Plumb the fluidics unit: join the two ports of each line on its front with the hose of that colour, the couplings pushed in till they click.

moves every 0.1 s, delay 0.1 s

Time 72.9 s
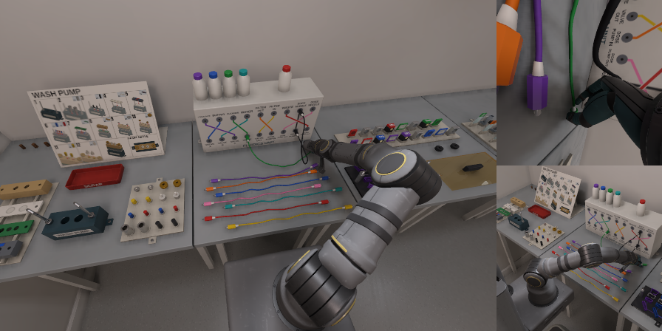C551 R572666409547572550423507563011t513523604i513555605m506537562e576580309 E490551

Rt500503500i500500501
Rt500505500i500497500
Ri500496500
Rt500504500i501495500
R501502500500500500500t500504500i501495500
Rt500504500i501494500
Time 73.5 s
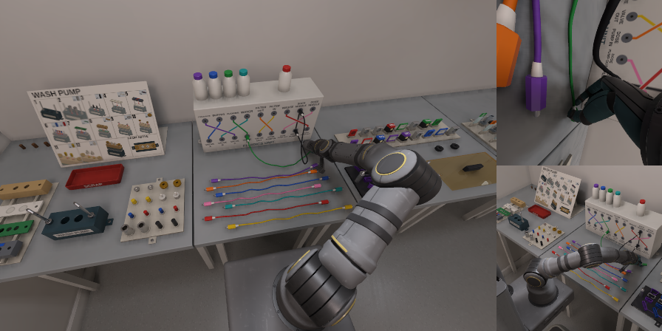C551 R572665409547572550423507563005t513528604i513553606m506537562e576580309 E490551

Rt500504500i501493500
Rt500504500i501493499
Rt500504500i501491499
Rt500505500i501495499
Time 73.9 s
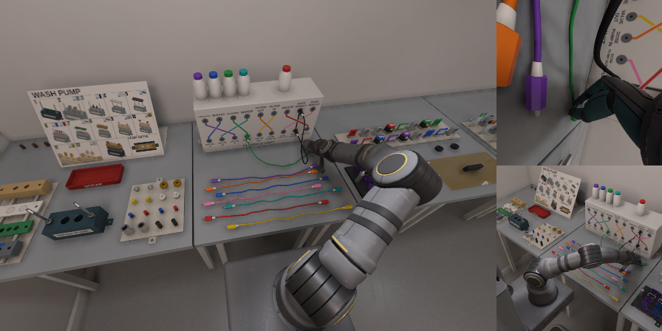C551 R572665409547572551423506563000t513531605i513549606m506537562e576581308 E490551

Rt500503499i501493498
Rt501507497i502489496m500500498
Rt500508497i502487496m500500497
R501500499
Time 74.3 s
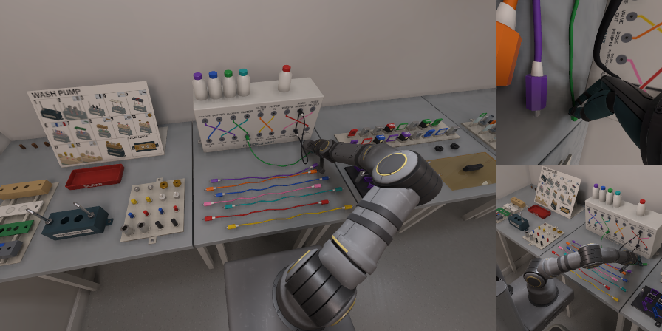C551 R572665409547572551423506563000t513532605i513547606m506537561e576581308 E490551

R500497498m500500497
R498490497m500500497
R495482496499502501500t501508498i502490497
R493473495498505503500t500506499i501492498m500500498
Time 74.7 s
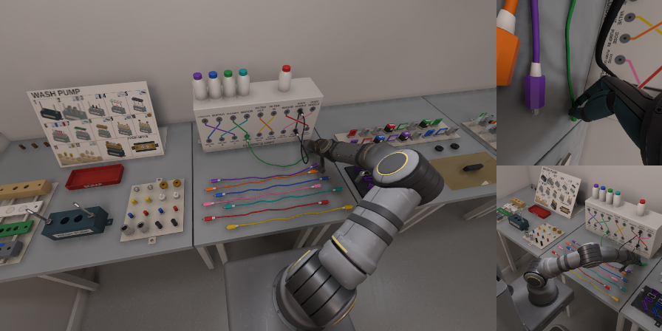C551 R571664408547572550423507563000t513531605i513546606m506537557e576579308 E490551

R492467494496510506500t500506498
R493463495495516509500t500507498m499500500
R494460496494521512500t500508498m500500501
R495460498494523514500
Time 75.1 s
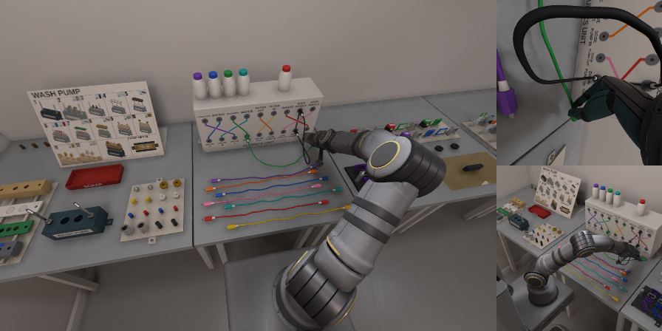C551 R569653406548578541431504572000t513530605i514545606m505537556e568569306 E490551

R494460500494522514500
R487463499495515512500
R477467497495506508500
R464473492496494502500
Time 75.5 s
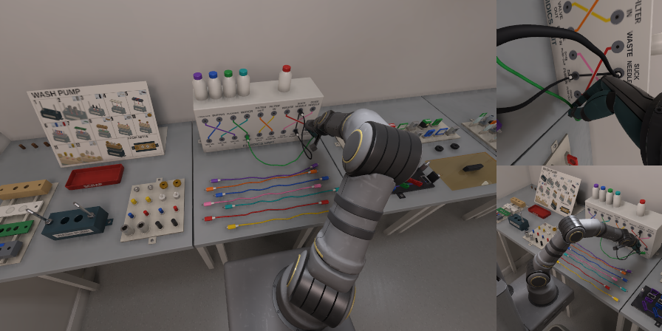C551 R566640405542587525449500586000t512530606i514545606m506537557e552560305 E490551

R453478489496483498500
R444481487497474494500
R440483486497470492500
R439484485498468491500
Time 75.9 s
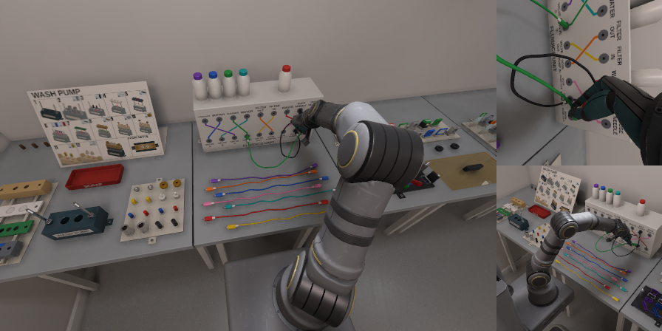C551 R550632401539587529433505574000t512530606i514545606m506537557e547555300 E490551

R438486485499468491500t501510497i501492497e490493489
R439487485500468491500i501491497m500500499
R438488485501468492500t501509498i501493498
R439489485502468492500m499500500
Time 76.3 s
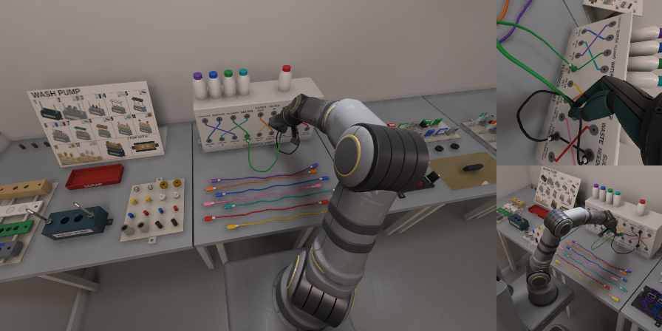C551 R528627396535583543411515544000t512529606i514544606m506537556e544552296 E490551

R439490486502468492500
R440492486503468492500m500500501
R442493488504467493500
R449494494505468493500
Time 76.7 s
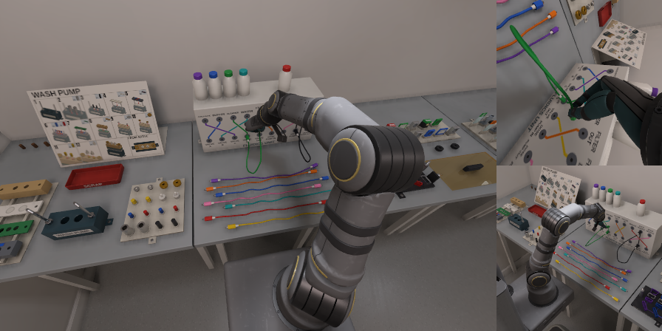C551 R507624391524579557403524508000t512530606i514544606m505537557e542551295 E490551

R458496502505469494500t501510497i501492497
R470499510504472495500t501511497
R481502516504477496500i502490497m500500499
R490502517503484498500t502512496m500500498
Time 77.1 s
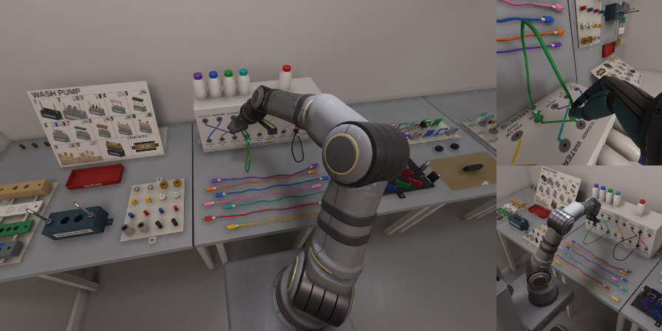C551 R492623392507574567408531475000t512531606i514545606m506537557e542554300 E490551

R495502515502490499500
R498501511501495500500
R499500507t502509497i501491497
R500500503501499500500t502508498i501492498m500500501
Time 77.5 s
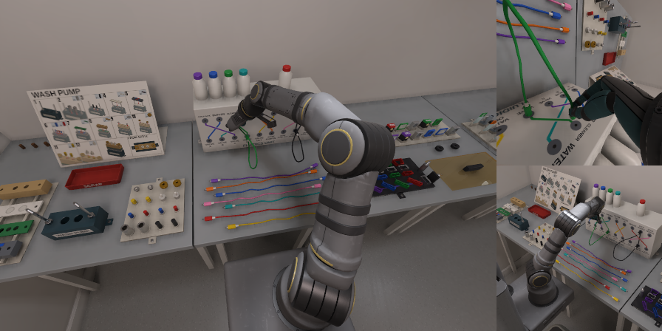C551 R490623397500572569413533465000t511531605i515545606m506537555e543559307 E490551

hold
hold
Ri500493498m500500501
hold
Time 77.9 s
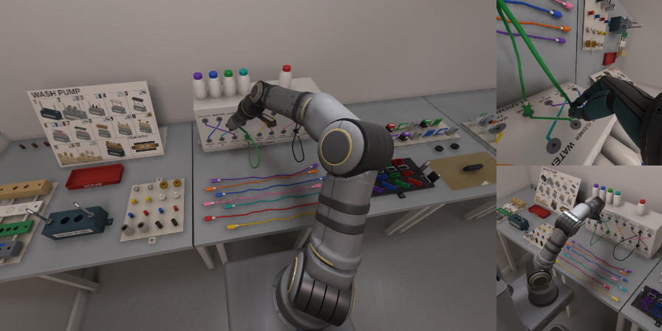C551 R490623397499572570413534464000t511530606i515544606m506537556e543559308 E490551

hold
hold
R500499500
R499499500
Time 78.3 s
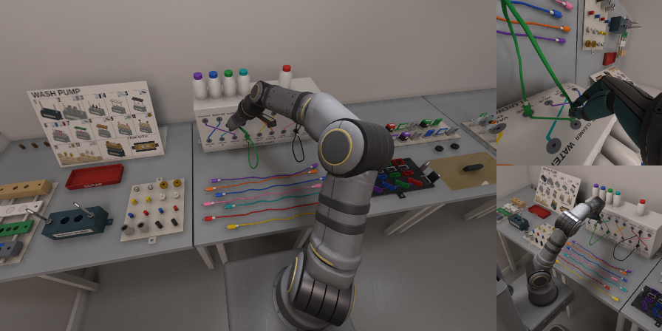C551 R490623397499572570413534464000t511530606i514544606m506537557e543559307 E490551

R498499500
R497500500
R497500500
R497500500
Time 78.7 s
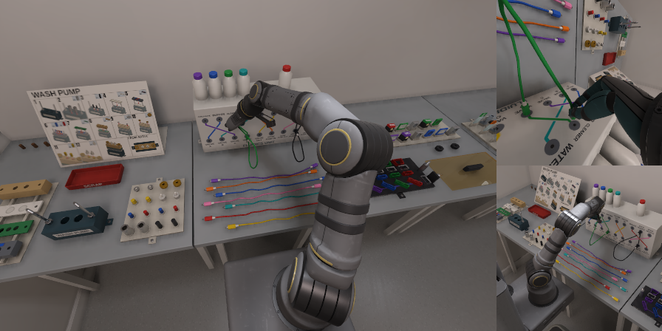C551 R489623397499572570413534464000t511530606i514544606m506537557e543559308 E490551

hold
R499500500
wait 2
R502497500
R503495501
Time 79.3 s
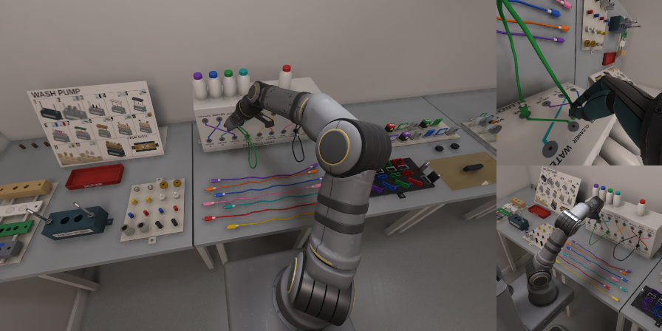C551 R488623397499572570413534464000t511530606i514544606m506537557e542559308 E490551

R505494502
R505494503
R504496504
R502497505
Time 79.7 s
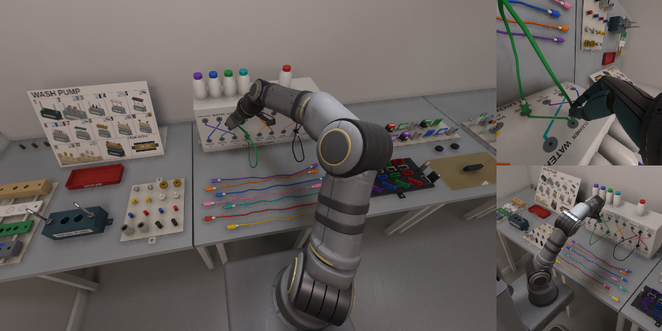C551 R489622398499572570413534464000t511530606i514544606m506537557e543559307 E490551

R500499506
R499500506
R499500505
R500500504
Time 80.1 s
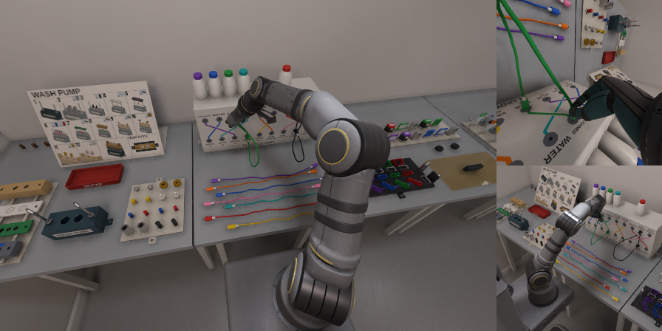C551 R489621400499572570413534464000t511530606i514544606m506537557e542560309 E490551

R500499503
hold
hold
hold
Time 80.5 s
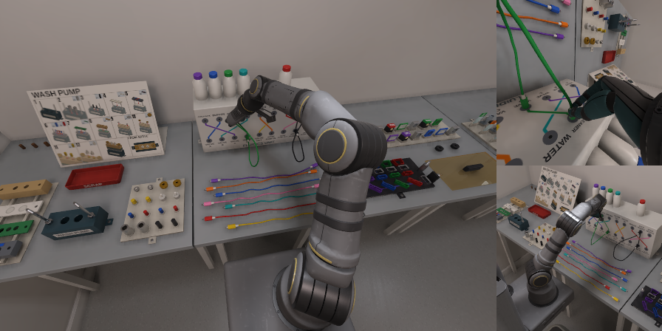C551 R489621401499572569413534464000t512530606i514544606m506537557e542561310 E490551

hold
R499501501i501492497
R497502501t501510497
R496503502t501511497i501491497m500500499
R495503502
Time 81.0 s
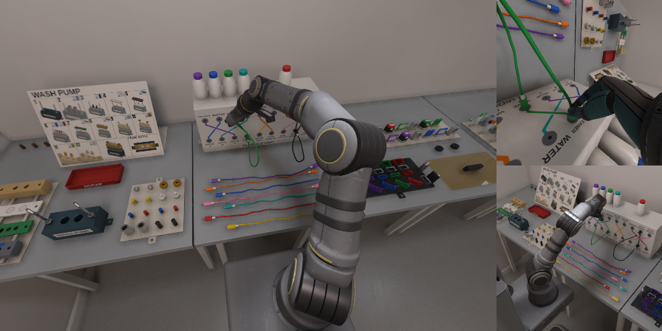C551 R488621401499572570413534465000t513531605i514543605m506537557e542561310 E490551

R495503502t501509497m500500498
R495502501i501492497
R496502501
R496502501t501507498i501496498m500500501
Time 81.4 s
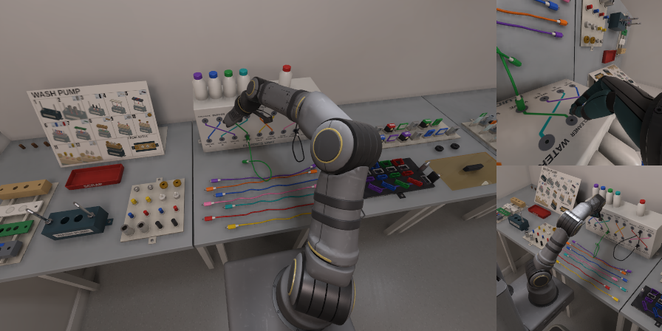C551 R487622401499572569413534464000t512534605i514541605m506537555e541562311 E490551

R497501502i501495498
R499500503t501509497i501493497
R500500505t501506498i501496498
R501500505m500500501
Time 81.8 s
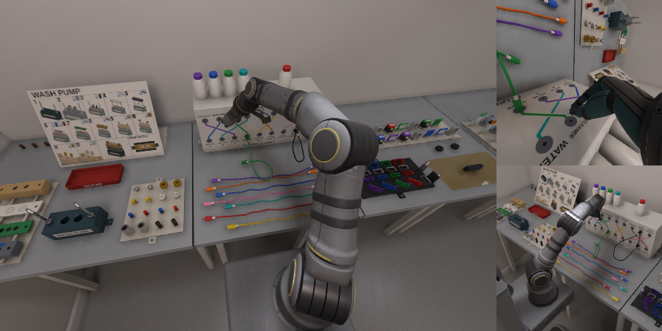C551 R486623402499572570413534465000t512534605i514542605m506537556e540562311 E490551

Rt501505498i501496499
hold
hold
Rt501504498
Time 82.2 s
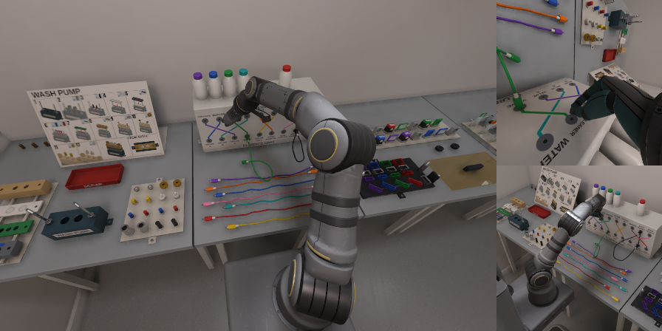C551 R486623403499572569413534464000t512534604i515543606m506537557e540563312 E490551

hold
R500499500i501497499
R500497499t501500499i500501500m500500502
R500495497t501493500i499509501m500500504
R501491494499501500500t500488500i498514500m500500505
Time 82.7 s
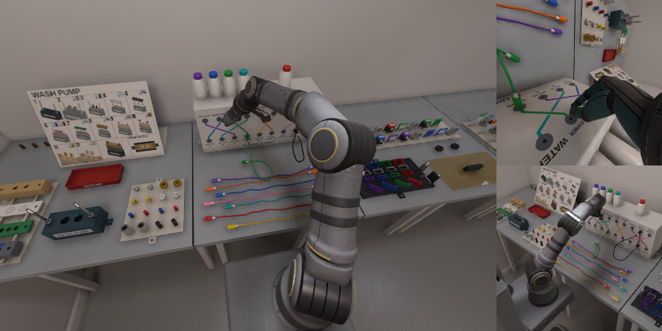C551 R486623403499572570413534464000t512533604i515543605m506537558e540563312 E490551

R502489491499503501500i498513500
R503490489498507502500
R504493487496511504500t500498500
R506500487494517507500
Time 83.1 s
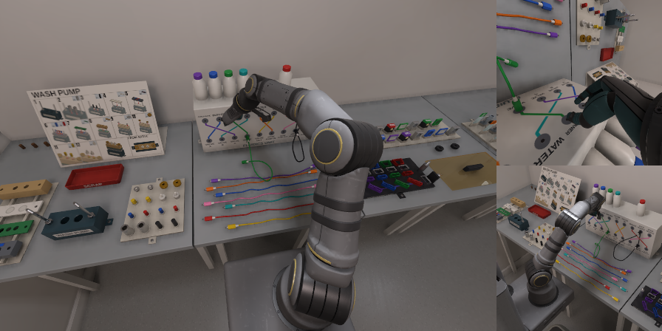C551 R486619400502573568411532468012t512522604i513556606m506537562e540560309 E490551

R508507487493523509500
R510513488492527511500
R510516488492529512500
R510517488492530513500
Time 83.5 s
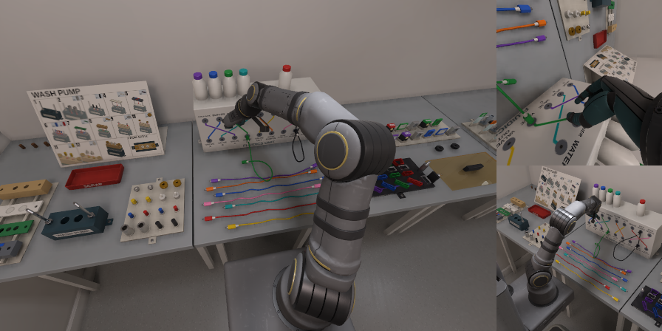C551 R489622395511579560402520492012t512522604i513557606m506537562e540556304 E490551

R511517488493530513500
R511517487493530513500
R512518488492530513500
R511518488492530513500
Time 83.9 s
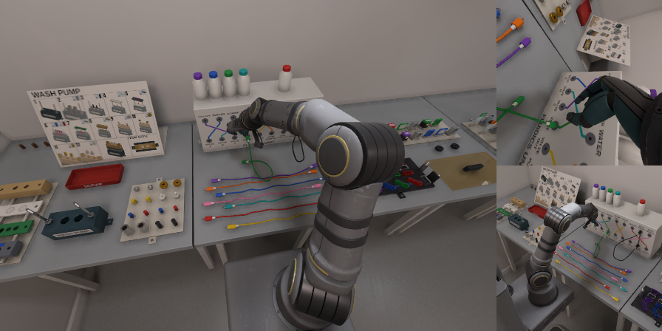C551 R493628390518586547404505526012t512522604i513557606m506537562e539553299 E490551

R512518489492530513500
R512518488491529513500
R512518488491529514500
R513518488491529515500
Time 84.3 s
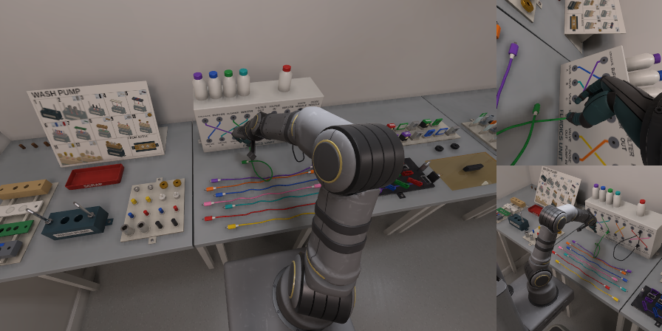C551 R497635386517593531419495558012t512522604i513557606m506537562e536551295 E490551

R513518488492528516500
R513518488492527516500
R514517488491527517500
R513517488491526518500
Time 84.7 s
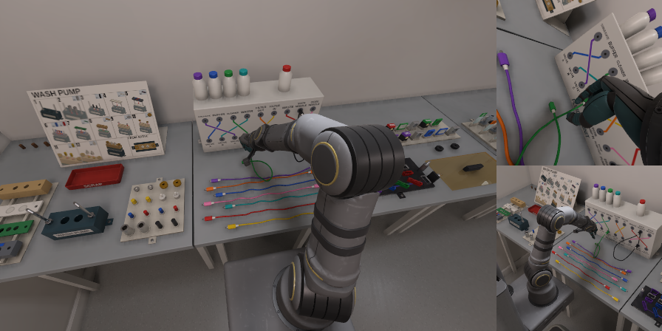C551 R501642381507598517445489583012t512522604i513557606m506537562e535551294 E490551

R513517488491525519500
R514518488491525520500
R514518489492525521500
R513517491494525522500
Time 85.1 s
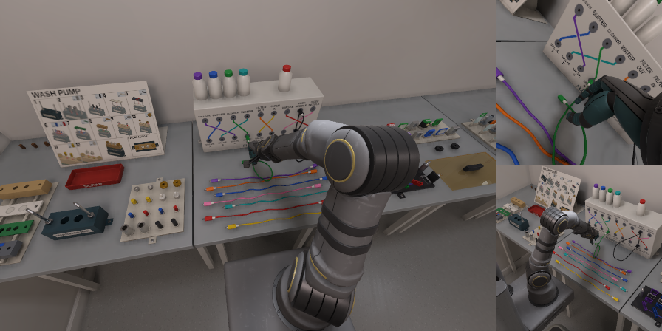C551 R505648376488599507475490596012t512522604i513557606m506537562e540551295 E490551

R511515493495524523500
R508512498496523523500
R505511503497523524500e551528512
R503509508499523524500e552536514
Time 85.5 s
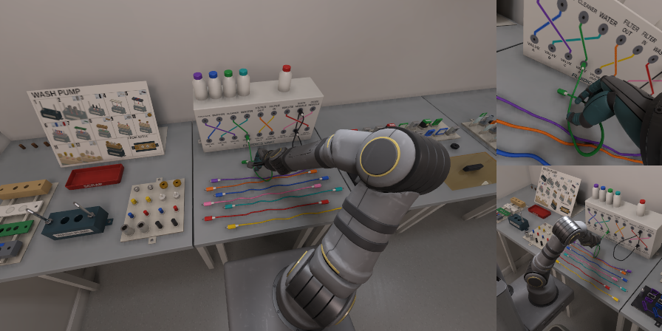C551 R507653374464593508506494600012t512522604i513557606m506537562e555556298 E490551

R502509510500523525500
R501508511502523524500
R500508512503523524500
R499508511504522523500
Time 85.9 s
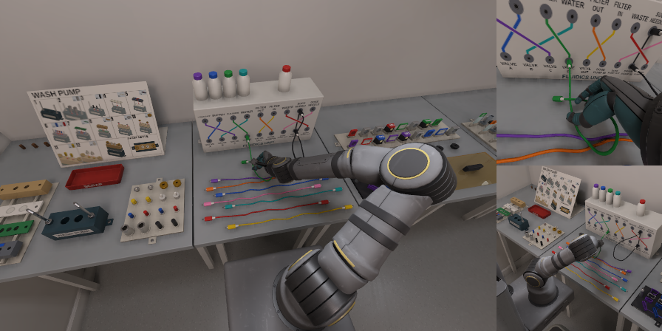C551 R507656378443579521534500594012t512522604i513557606m506537562e572569302 E490551

R498509510505520521500i500499500
R497509508505516516500
R496508507504512512500
R496507506502507507500
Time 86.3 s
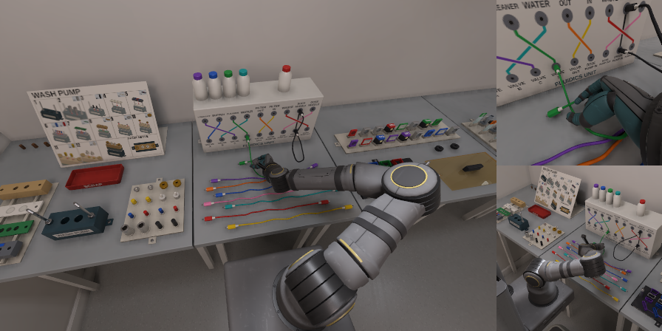C551 R506658382433563539554506584011t512522604i513556606m506537562e582587306 E490551

R496506504501504503500
R497505503
hold
hold
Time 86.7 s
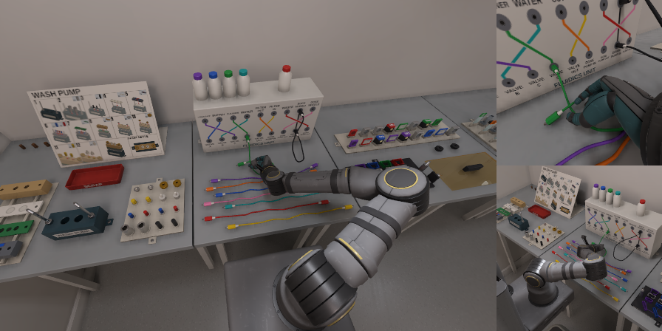C551 R505660383432559543558507581011t512522604i513556606m506537562e583593309 E490551

hold
R500500501500498500500
R500500502500495500500
R500499504500491500500
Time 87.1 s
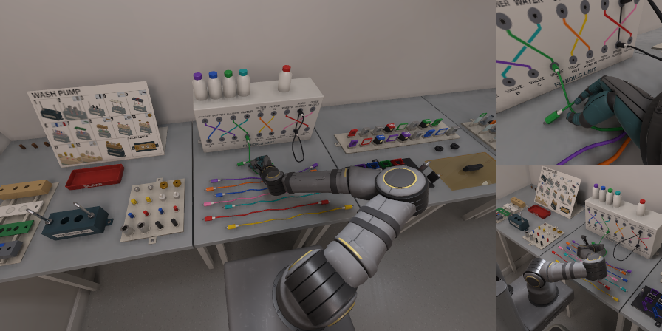C551 R505660384432559542557507582011t512522604i513556606m506537562e582594309 E490551

R500499506500487500500
R500499507500483500500
R500499508500479500500
R500498509500478500500
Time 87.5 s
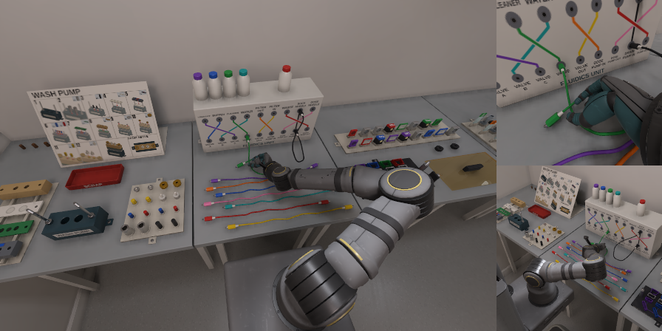C551 R504660385426559531543507590011t512522604i513556605m506537562e584593307 E490551

R500498509500477500500
R500498510500477500500
R500498510500477500500
R499498509500477500500
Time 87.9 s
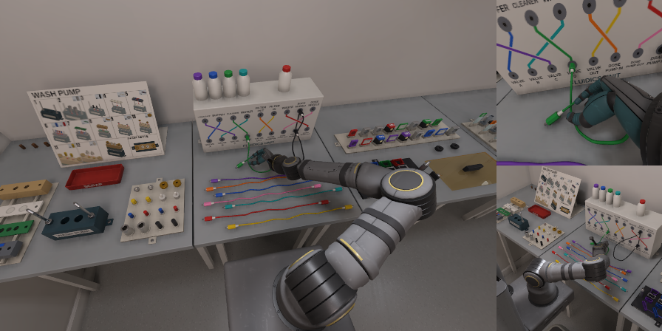C551 R504659388420559510517507598011t512522604i513556605m506537562e584592307 E490551

R499498509500477500500
R499498509500477500500
R499498509500478500500
R498498508500479500500
